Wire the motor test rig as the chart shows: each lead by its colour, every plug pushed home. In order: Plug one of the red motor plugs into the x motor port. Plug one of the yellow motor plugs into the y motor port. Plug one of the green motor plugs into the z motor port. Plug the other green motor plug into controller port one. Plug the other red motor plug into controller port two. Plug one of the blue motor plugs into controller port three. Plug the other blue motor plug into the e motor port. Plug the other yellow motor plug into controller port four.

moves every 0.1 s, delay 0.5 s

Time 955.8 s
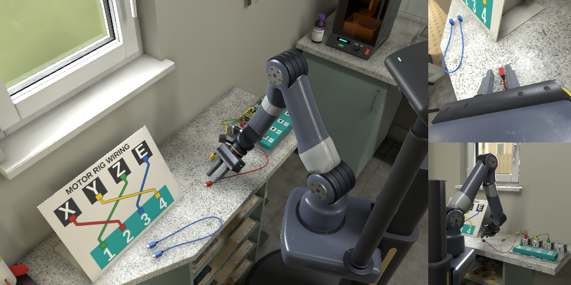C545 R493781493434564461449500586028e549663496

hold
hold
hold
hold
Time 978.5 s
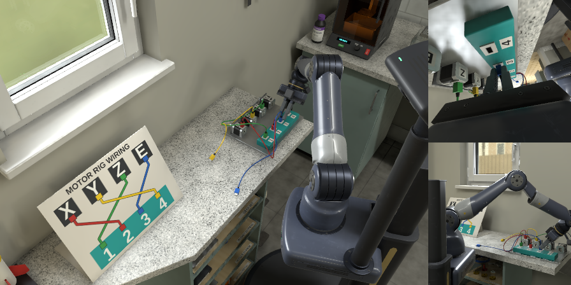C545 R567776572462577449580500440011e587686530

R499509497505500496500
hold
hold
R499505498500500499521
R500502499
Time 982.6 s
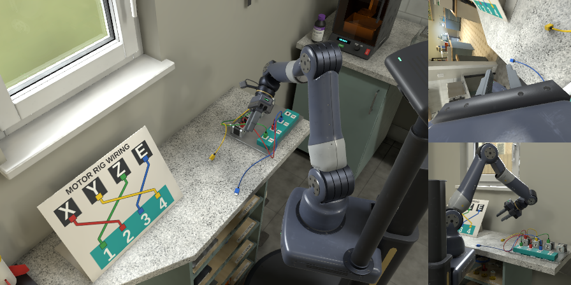C545 R526742514460557428471566569032e571654495

R498534477512478519500
R502543483512480518500
R505543491509485513500
R507534498506491507500
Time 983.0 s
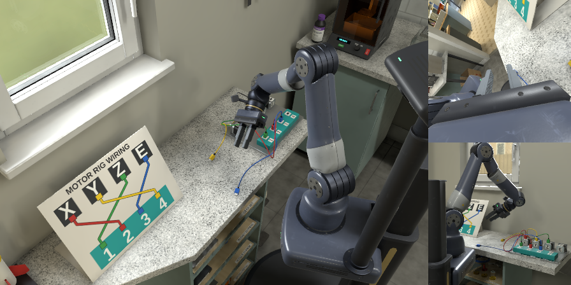C545 R519746497466557425432541561032e566652489

R505521501
R501510501
hold
R500501499
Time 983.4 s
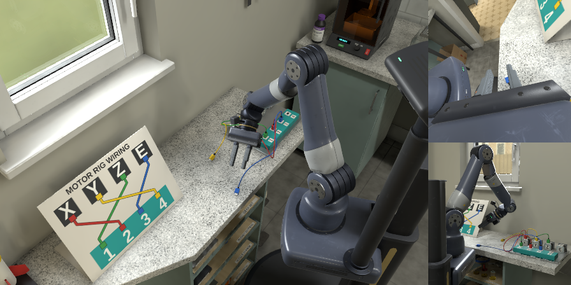C545 R517758487474561425410512542032e559655490

hold
hold
hold
hold
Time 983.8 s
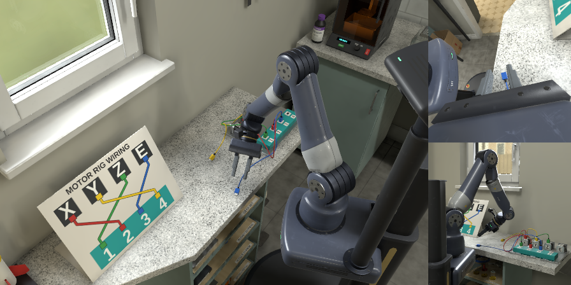C545 R518770486476564427405500531032e555659496

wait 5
R501500501
hold
hold
hold
R500504500
R500509500
R500517500
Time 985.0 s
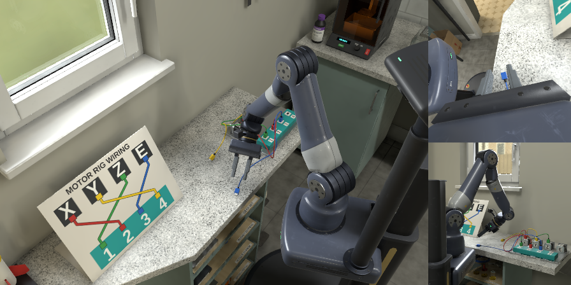C545 R518771486476564427405500532032e555659496

R501522499
R500524498501499500500
R500522498
R500517497
R500511497
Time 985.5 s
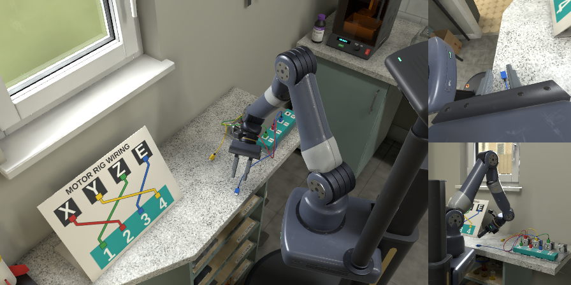C545 R518773487476564427405500532032e554661497

R500506498
R500503499
hold
R500500500
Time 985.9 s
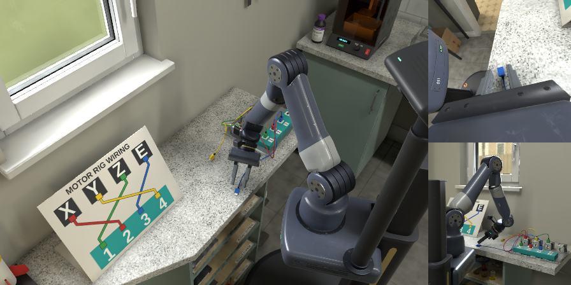C545 R518782486476564427405500531032e550667503

hold
hold
hold
hold
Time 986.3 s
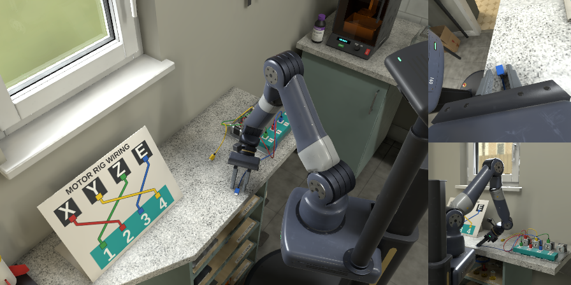C545 R518786485476565427405500531032e548669505

hold
R501500500500500500468
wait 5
R500498499
R500494499
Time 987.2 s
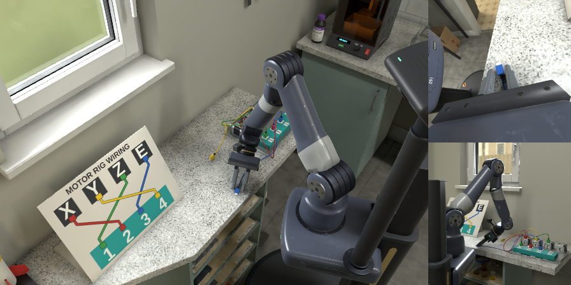C545 R518787485476565427405500531021e548669505

R500486499
R499476498499501500500
R492465493496505498500
R482454485491510494500
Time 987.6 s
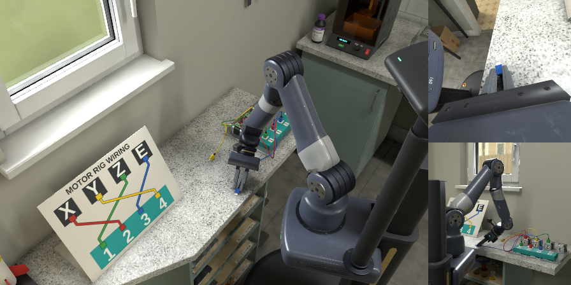C545 R518787485476565427405500531015e548669505

R478449485486516491500
R481449494483521489500
R487455505482524488500
R494464513482524487500
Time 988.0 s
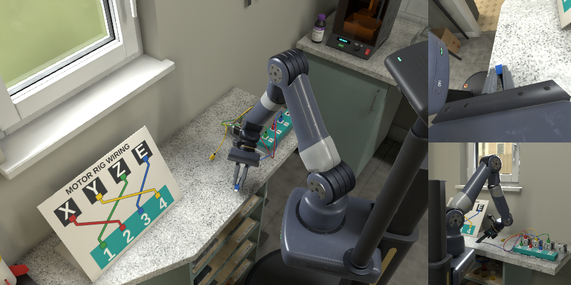C545 R517779485476564427405501533015e550665501

R498472518481525487500
R501478522481524487500
R503483526481524487500
R505487529482523488500
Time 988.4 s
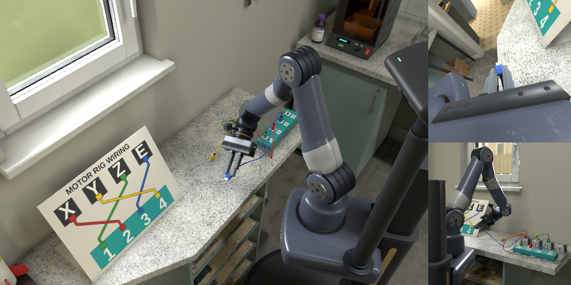C545 R509757481465553423418523553015e556656490

R507489531481523488500
R508491533480524488500
R509493533481523488500
R511494535481523489500
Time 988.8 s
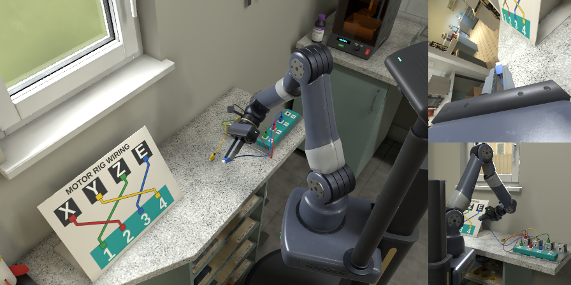C545 R508746489447541426448553567015e563653489

R512495536480523489500
R513496537480523489500
R514497538480523490500
R516498538479523490500
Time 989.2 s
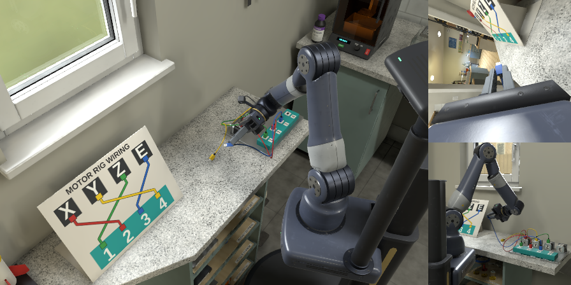C545 R511742503429532437483579559015e569654493

R517498539479523490500
R518499539479523491500
R519500539479523492500
R519501539479523492500
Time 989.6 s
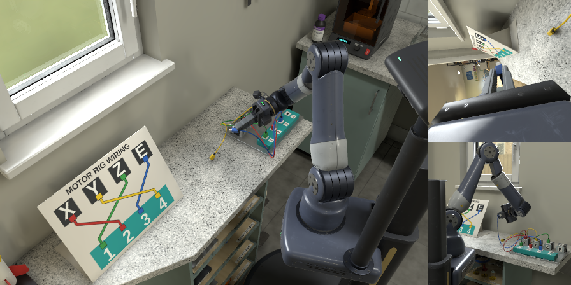C545 R517739519416529455514593534015e576654496

R520501539479524492500
R521502538479524492500
R522502538479524493500
R523504538479524494500
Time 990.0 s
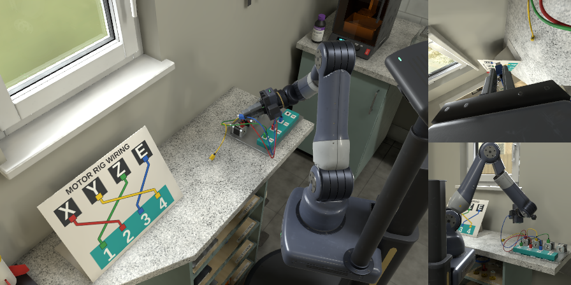C545 R525739536408530476532594495015e582655498

R524505537479524494500
R523505535479524494500
R523506534479525495500
R524507533479525495500
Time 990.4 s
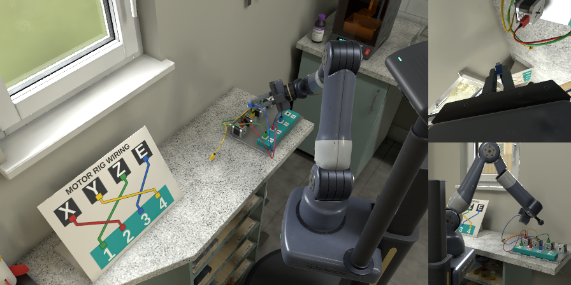C545 R534740553407537497534582454015e586655498

R524509533479525495500
R524511530480525496500
R523513528481526496500
R522515527481526496500
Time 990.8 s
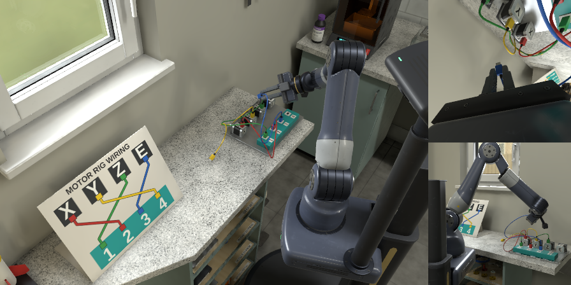C545 R544742569413547516518559421015e589655499

R521518525481526496500
R521523523482527497500
R518526518484525497500
R514529513487520497500
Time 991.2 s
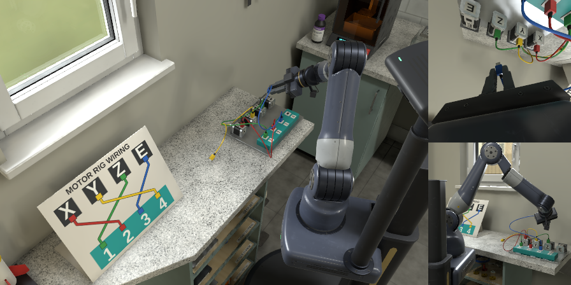C545 R553746581423558528492535407015e591657501

R509524508492513498500
R503514503
R500506499
R499502498501499500500
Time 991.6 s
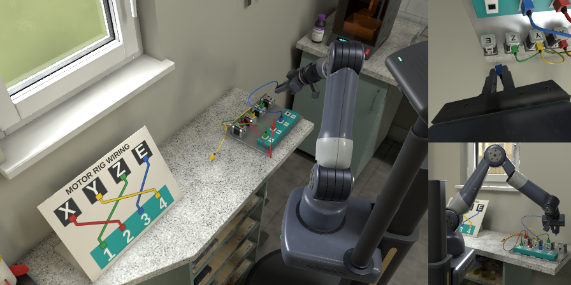C545 R564755593442572537452507412015e591660505

hold
hold
hold
hold
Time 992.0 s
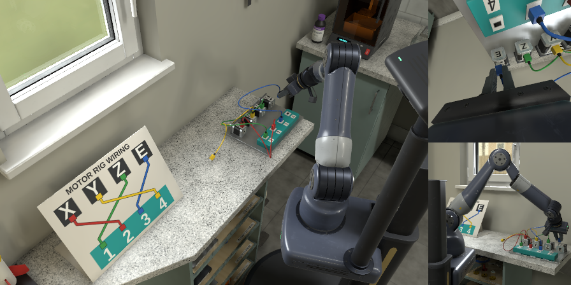C545 R567764597449577538439499420015e591664510

hold
hold
hold
hold
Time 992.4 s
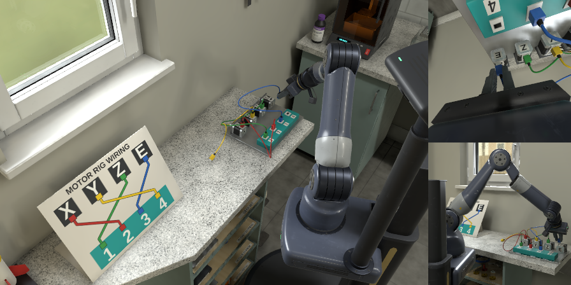C545 R567765596449577538440500420015e591664511

hold
hold
R499499499
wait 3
R491501506501500501500
R483502512502501503500
R482504512
R487505509
R493505504501500501500
R498506501
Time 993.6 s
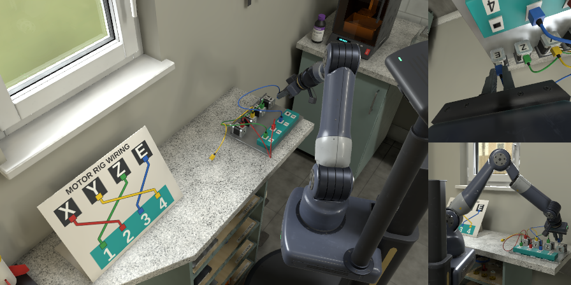C545 R567764596449577538440500420015e591664510

R500506499
R500506499
R500508499500500499500
R500509499499500498500
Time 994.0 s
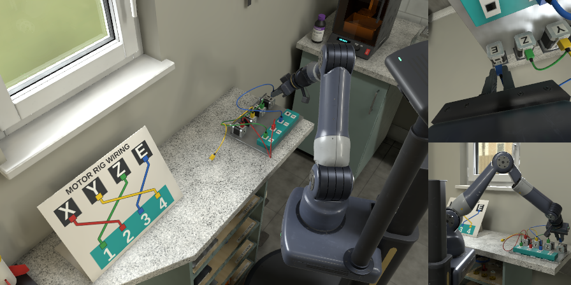C545 R561766601447575540440499420015e588667514

R500511499
R499513499
R499512499
R500509498498500498500
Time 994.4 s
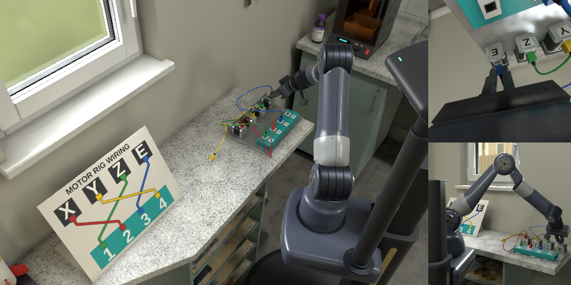C545 R559769601446574540440499420015e588668516

hold
hold
R500505498499500499517
R500502499500500500500
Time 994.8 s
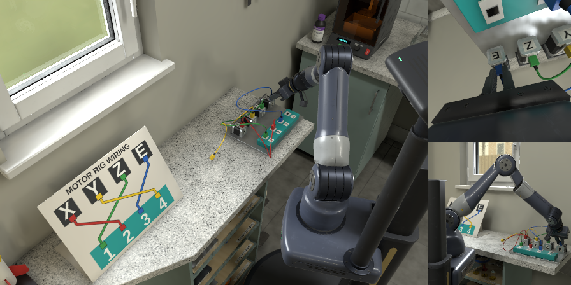C545 R559771602447574541440500420015e588669517

R499498500
R500496499
R500497499
R501497499
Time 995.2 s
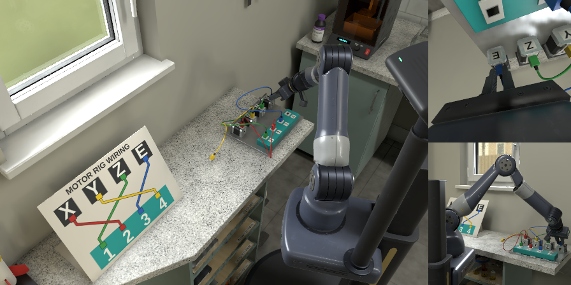C545 R559771602447575540439500420015e588669517

R502495498
R504492496
R510481491
R518469486
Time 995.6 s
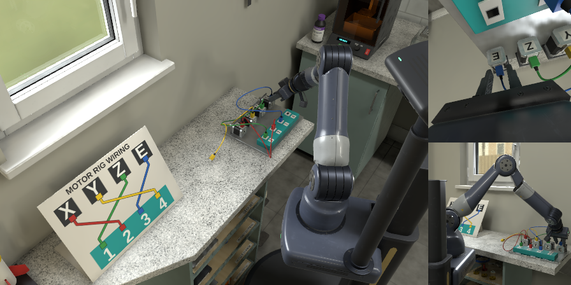C545 R559771602447574540439500420032e588669517

R524458481
R526455479
R517462480504496493500
R503475484509490484500
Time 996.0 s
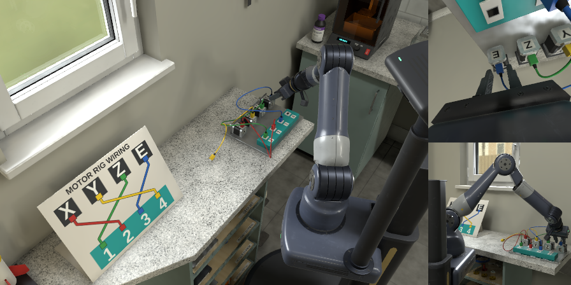C545 R560769601447574540439500420032e589668515

R491486488512486479500
R484493491513484476500
R481496493514484476500
R479496493515484477500
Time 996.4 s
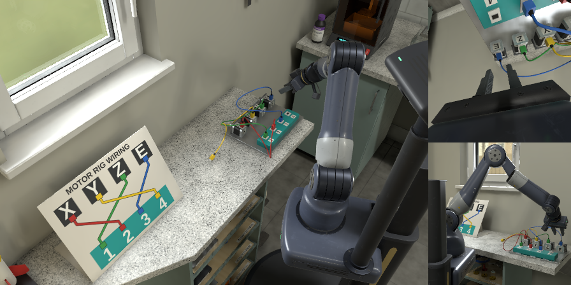C545 R570753594447574541439500421032e592658503

R478496493516483477500
R476496493516482477500
R475496492516481478500
R475495492516481480500
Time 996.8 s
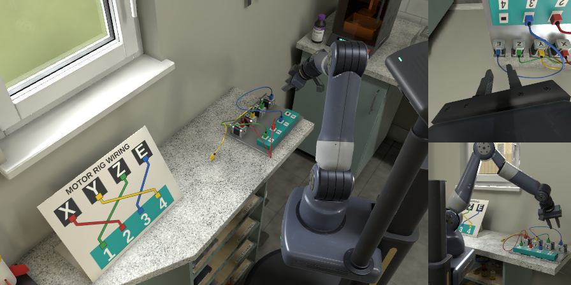C545 R568746588462581545459529413032e587651492

R476496492515482482500
R477496492515482483500
R474496490515479485500
R472496489515476486500
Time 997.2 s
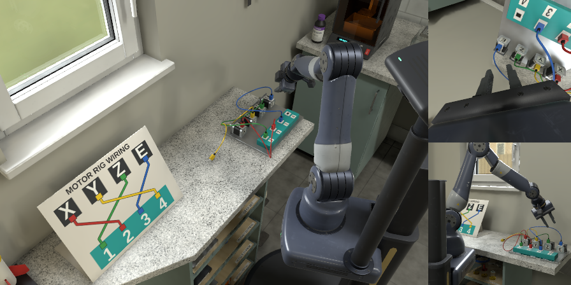C545 R559745585477580556496557418032e581648485

R472496488515475486500
R471496486515475486500
R471497485515475486500
R470498484514474487500
